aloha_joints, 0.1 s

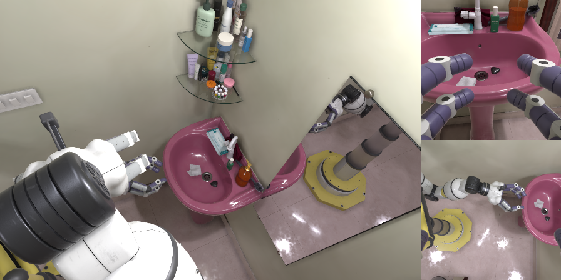R joints 125 40 -49 94 -51 109 -79, 417 -214 1611, 22 53 -82, 95 -30 6, 202, tips 29 -117 235, 29 116 235, -29 116 235, -29 -116 235. L joints 6 -11 -30 125 -3 -62 87, 706 -78 963, 83 -48 -28, -50 -87 2, 64, tips 29 50 235, 29 -39 235, -29 -39 235, -29 39 235. Torso joints 626. Camera 356 -547 2171, 47 30 -83, 67 -73 12
[0.108, -0.183, -0.527, 2.174, -0.053, -1.077, 1.521, 0.31, 0.029, 0.050, 0.235, 0.029, -0.039, 0.235, -0.029, -0.039, 0.235, -0.029, 0.039, 0.235, 2.188, 0.701, -0.848, 1.649, -0.893, 1.895, -1.383, 1.00, 0.029, -0.117, 0.235, 0.029, 0.116, 0.235, -0.029, 0.116, 0.235, -0.029, -0.116, 0.235, 0.626]

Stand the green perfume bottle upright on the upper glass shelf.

[0.223, -0.178, -0.537, 2.054, -0.054, -1.058, 1.605, 0.25, 0.029, 0.037, 0.235, 0.029, -0.037, 0.235, -0.029, -0.037, 0.235, -0.029, 0.037, 0.235, 2.187, 0.701, -0.847, 1.649, -0.892, 1.894, -1.383, 1.00, 0.029, -0.117, 0.235, 0.029, 0.116, 0.235, -0.029, 0.116, 0.235, -0.029, -0.116, 0.235, 0.626]
